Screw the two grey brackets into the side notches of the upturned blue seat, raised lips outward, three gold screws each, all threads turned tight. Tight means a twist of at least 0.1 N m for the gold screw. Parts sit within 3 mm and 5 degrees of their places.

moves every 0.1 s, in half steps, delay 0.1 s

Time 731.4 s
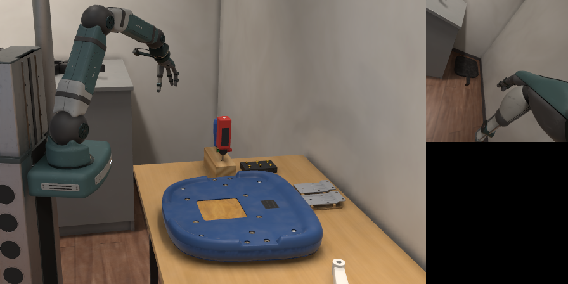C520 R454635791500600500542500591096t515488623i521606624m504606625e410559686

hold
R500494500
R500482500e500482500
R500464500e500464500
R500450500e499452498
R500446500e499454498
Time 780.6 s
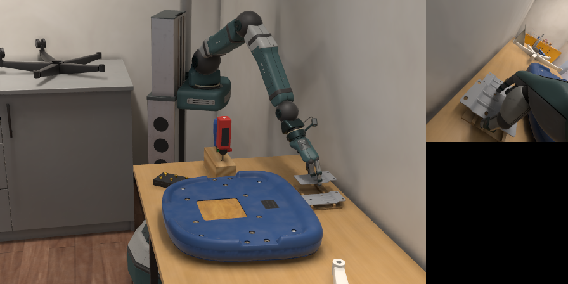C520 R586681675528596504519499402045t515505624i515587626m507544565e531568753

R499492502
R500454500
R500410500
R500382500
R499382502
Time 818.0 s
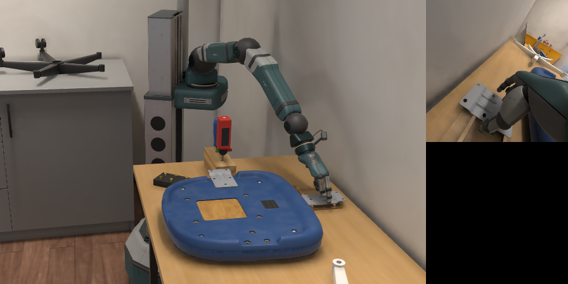C520 R589687654525597504519499402053t515500624i515593625m506543574e531592745

R500516500
R500508500
hold
hold
Rt500506500i500494500
hold
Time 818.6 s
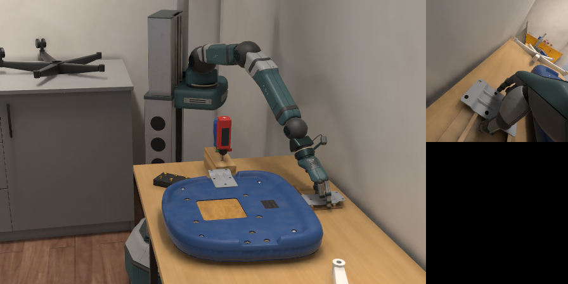C520 R589689653525597504519499402052t515501624i515593625m506543574e531593745

Rt500506500i500494500
hold
Rt500507501i501492501m500500498
Rt500512500i501487500m500500497
R500498500t500513500m500500497
R500492500t501513500i501486500m500500497
R500486500i501487500m500500497
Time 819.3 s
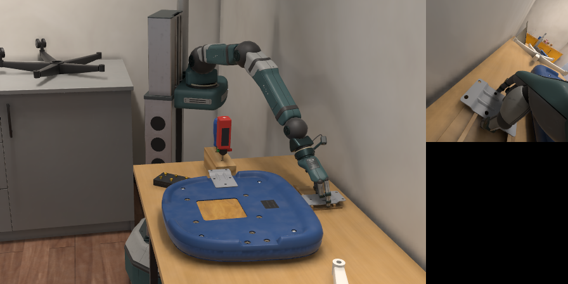C520 R589689653525597504519499402045t515506624i515587625m506543571e531593745

R500480500m500500497
R500476500m500500497
R500466500
R500462500m500500497
R500474500
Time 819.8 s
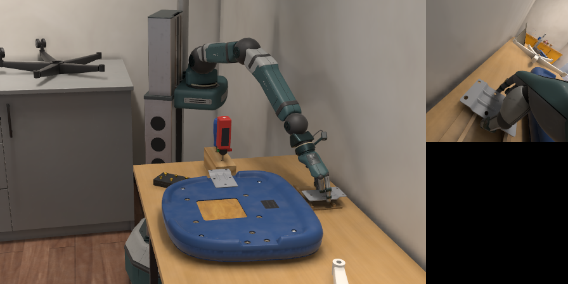C520 R589683653525597503519499402045t515505625i515587625m507543567e530588746

hold
Rm500501498
hold
R499492502
R499454502
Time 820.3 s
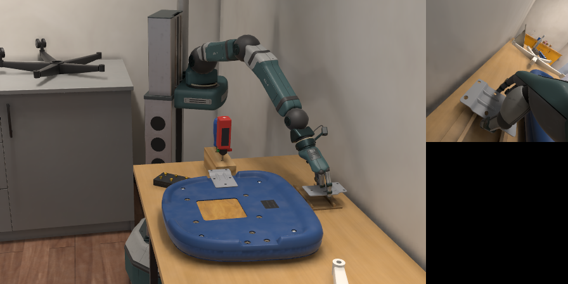C520 R589681653525597504519499402045t515505625i515587625m507544563e530588746

R500414500
R500388500
R500388500
R500388500
R497388501
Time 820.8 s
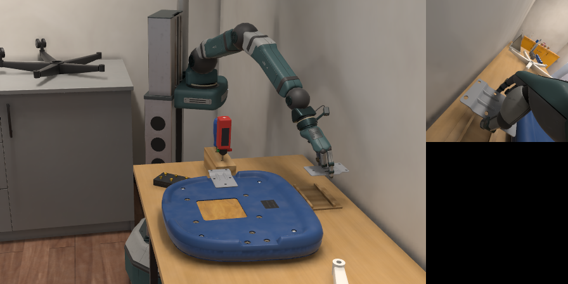C520 R589658653525597503519499402045t515505625i515587625m507544563e527574751

R481394498500502500500
R461404494500506500500
R432432490500510500500
R407460488502514501500
R395480485502516501500
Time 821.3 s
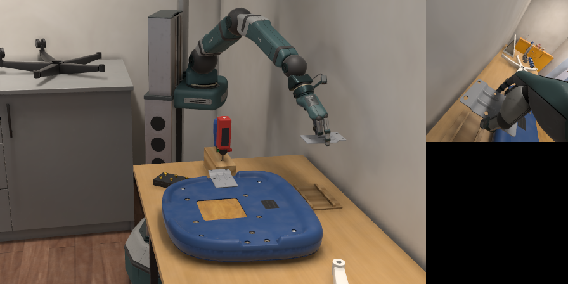C520 R579636652525597502514498401045t515505625i515587625m507544563e520562756

R392486483500516500500
R389488484500516500500
R388488486500516500500
R388488486500516500500
R387490488500516500500
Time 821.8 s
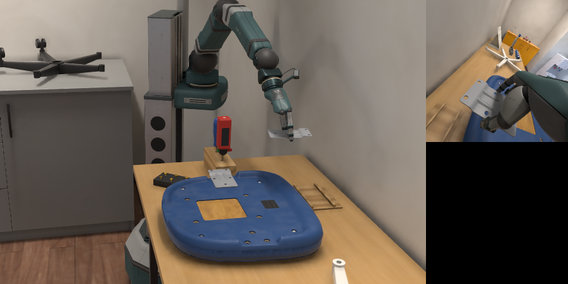C520 R552633648525597498499499400045t515505625i515587625m507544563e509555758

R386490491502518501500
R386488496500518500500
R387488499500518500500t502514500i500487500m500501499
R387486503500518500500
R386488507502518501500
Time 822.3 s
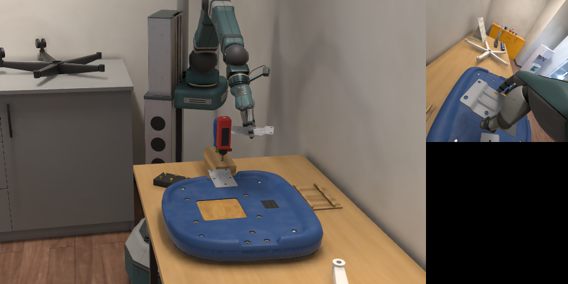C520 R524630646525597494483499401046t516506625i515587625m506545563e498550761

R387486509499518502500
R387488514499518502500
R388486516500518500500
R388488521502518501500
R389488524502518501500
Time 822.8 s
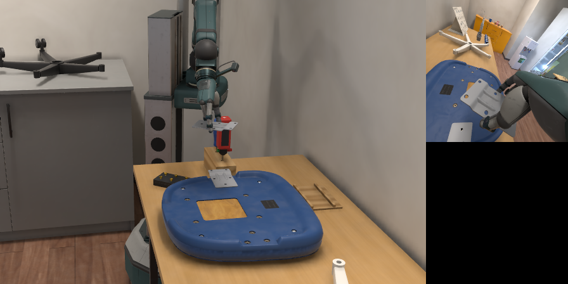C520 R496627649524597490468499405046t516506625i514588625m506545562e489546766

R390488526500518500500
R392486527500518500500t500513500
R395488526500518500500
R402488525500516500500
R417492520500514500500
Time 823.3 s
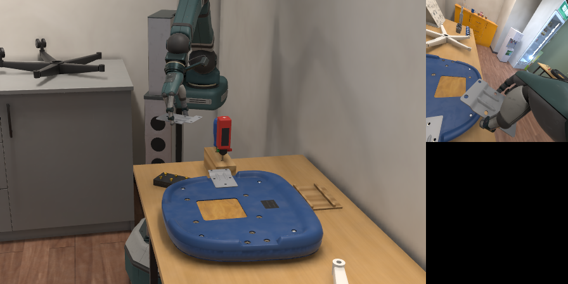C520 R472624655522597487454499411046t516506625i514588625m506545562e483543771

R438492517500510500500
R464494508
hold
R496500500500500500500
R499500502
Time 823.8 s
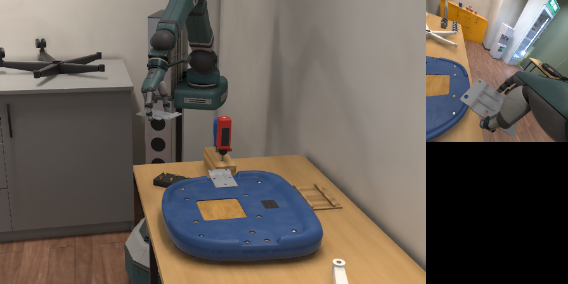C520 R458623658520597486447499415046t516506625i514587625m506545562e479542772

Rt499513500i502487500 B499500501
B495500507
B486500518
B475499532
R499498502 B464498547
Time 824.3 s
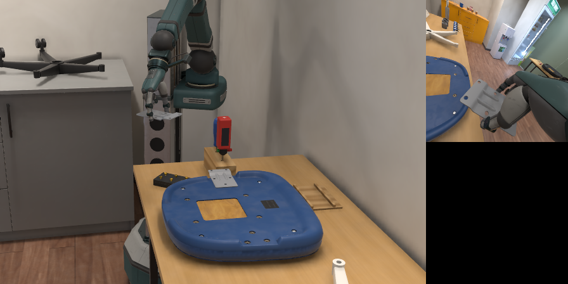C520 R459623658521597486449499414046t514506625i516588626m506545562e476542773

R500498500 B455497558
R503498499t502513499 B448497566
B442496572
B437495579
B434495582
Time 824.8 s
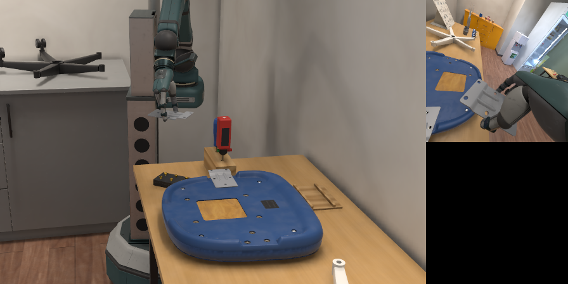C520 R469623660523597491467499406046t515506624i516588626m506545562e464542776

B434495582
B435495580
B438495576
B443496569
B450496561
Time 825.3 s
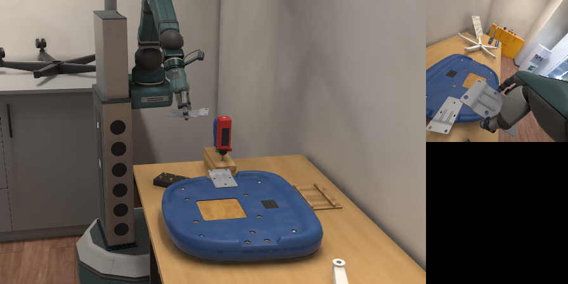C520 R481623665525597498495499400046t515506624i516588626m506545562e444542774

B458497551
B467498539
R500498500 B477498525
R500498500 B488499513
R500498500 B495499505
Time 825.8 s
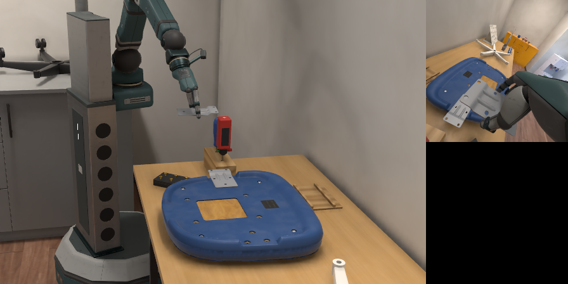C520 R488623669525597502513499401046t515506624i516588626m506545562e431542770

B495499507
B490499515
B483499522
B478498527
B472498533
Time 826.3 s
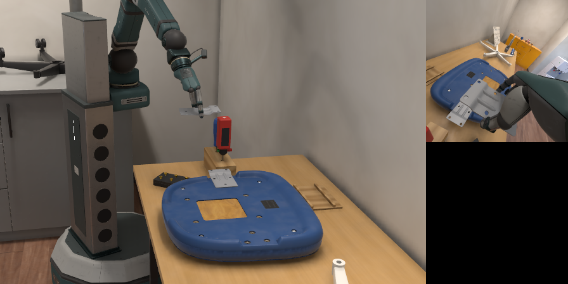C520 R490623671525597503518499402046t515506624i516588626m506545562e428542769

R501500502 B468498538
Rt502513500i500487499 B463498543
B458497550
B453497557
B449497562
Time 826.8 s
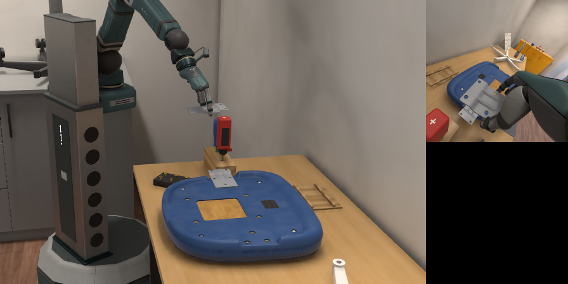C520 R495623676524597507532499405046t516506624i515587625m506545562e420542765

R500498500 B446496566
B443496571
B440496574
B437495577
R500498500 B435495582
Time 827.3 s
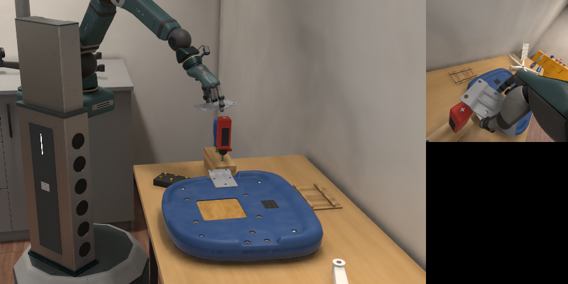C520 R502623687522597513555499416046t516505624i515587625m506545562e407542754

B433495584
B432495584
B431494586
Rt499514500 B432494587
R501500502 B432494586
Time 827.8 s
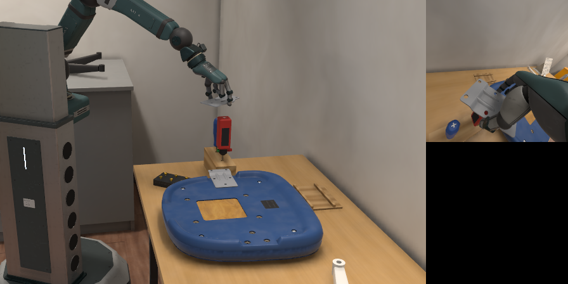C520 R506623704516597519580499440046t516505624i515587625m506545562e394542733

B432494585
B432494584
B434495582
B436495579
B439495576
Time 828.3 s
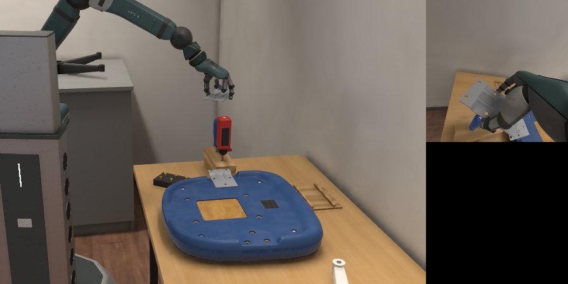C520 R506623719510597523594499465046t515506624i515587625m506545562e390542717

R500498500 B441495573
B444496567
B448497562
B452497558
B456497554
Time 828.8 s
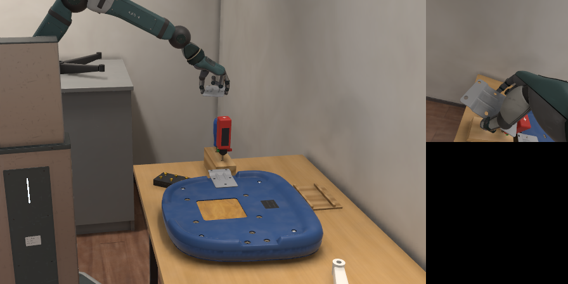C520 R501623732503597525600499493046t515506624i515587625m506545562e391542696

B460498548
R502498499 B465498539
B470499533
B475499527
B481499521
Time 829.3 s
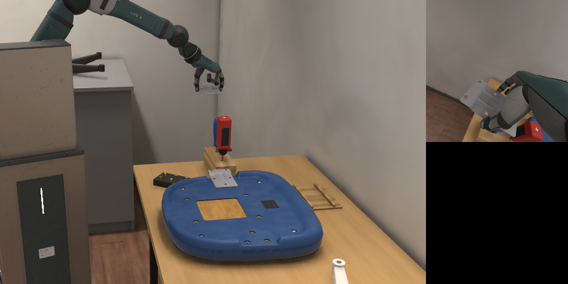C520 R497623739499597525600499509046t515506624i515587625m506545562e393542687

B486500515
R499500498 B492500509
B496500504
B496500502
B491500499
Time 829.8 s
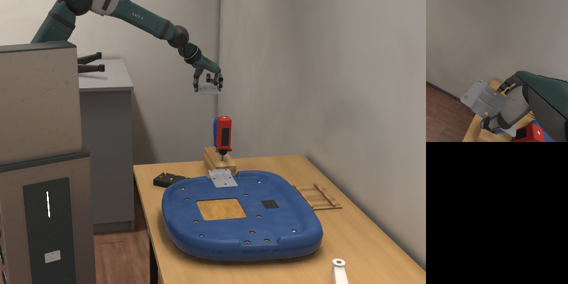C520 R496623740498597525599499514046t515506624i515587625m506545562e395542683

B483500495
B475500490
B469500485
B463501481
R500498500 B457501478
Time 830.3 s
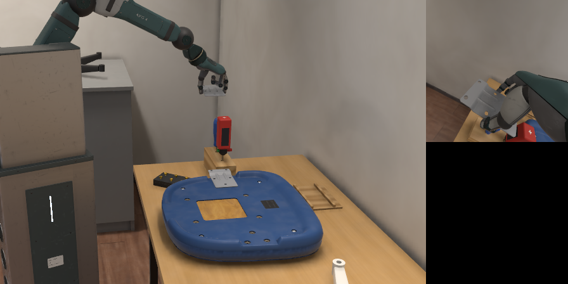C520 R502623730498597525599499513046t515506624i515587625m506545562e400542674

B450501477
R501498497 B445502477
B440502475
B436502474
B432503474
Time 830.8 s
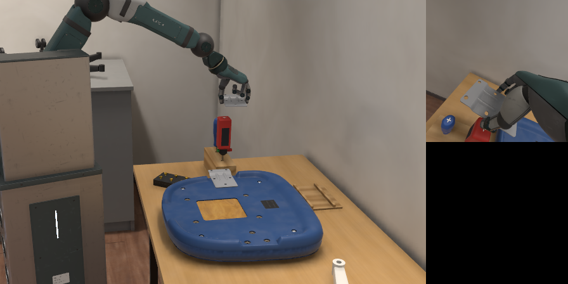C520 R522623694500597525600499505046t515506624i515587625m506545562e418542643

B429503472
B427503474
B425503475
B424503474
Rt502513500i501487500 B422503475
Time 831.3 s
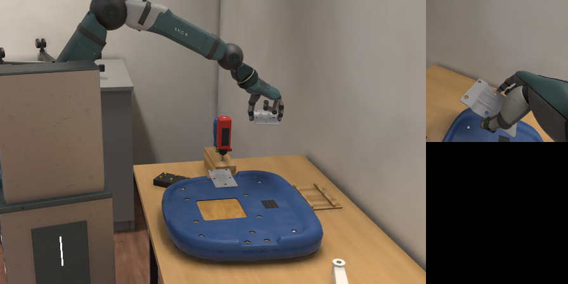C520 R542623651502597525600499497046t515506624i515587625m506545562e433542612

B422503475
B423503475
B425502476
B427502478
B430502477
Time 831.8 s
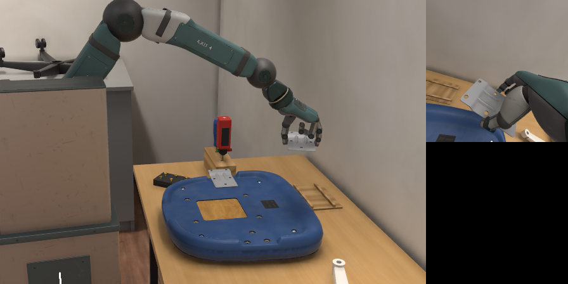C520 R561623599505597524599499487046t516506625i515587625m506545562e448542571

B433502477
B436502480
B441502481
B446501482
R500498503 B452501485
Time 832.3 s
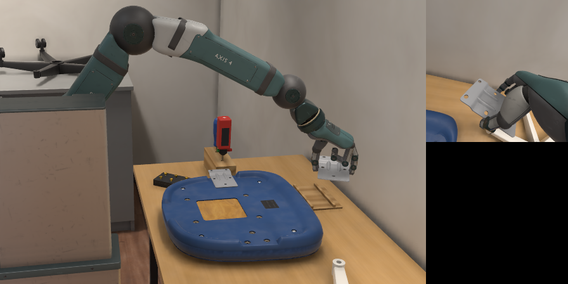C520 R573623549507597524598499478046t516506625i515587625m506545562e459542529

B457501487
Rt500513500 B463501487
B469501490
B476501493
B483501496
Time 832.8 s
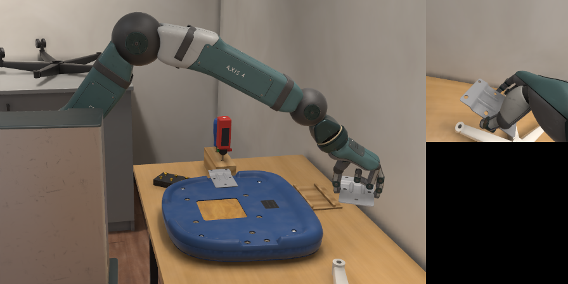C520 R578623522508597524596499474046t516505625i515587625m506545562e463542509

B491501498
hold
hold
hold
hold
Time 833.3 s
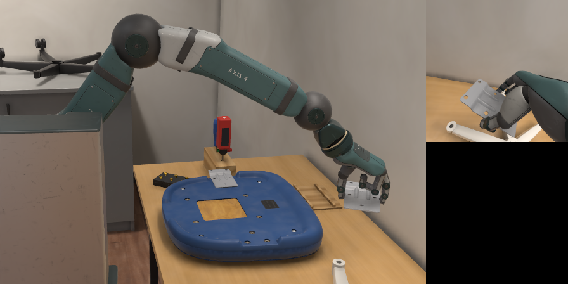C520 R579623519508597524596499474046t516505625i515587625m506545562e463542507

R498498499
hold
hold
hold
hold
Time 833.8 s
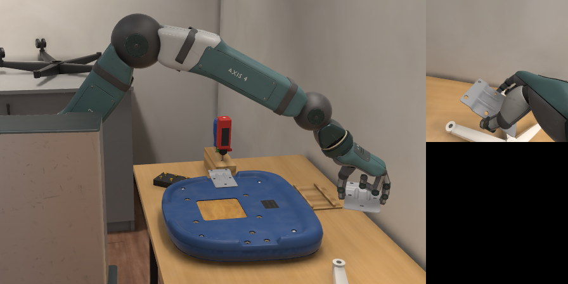C520 R579623518508597524596499473046t516505625i515587625m506545562e463542506

R492502509492488506500 B500500500
R483506517484476510500
R478508523481470513500
R478508523481470513500
R478508523481470513500
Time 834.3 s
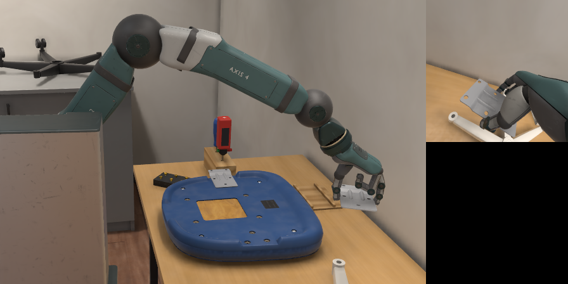C520 R575625521498599514599504488046t516505625i515587625m506545562e464543508

R480508525481468513500
R478508523483468512500
R478508523484468513500
R478508523484468513500
R478508523484468513500
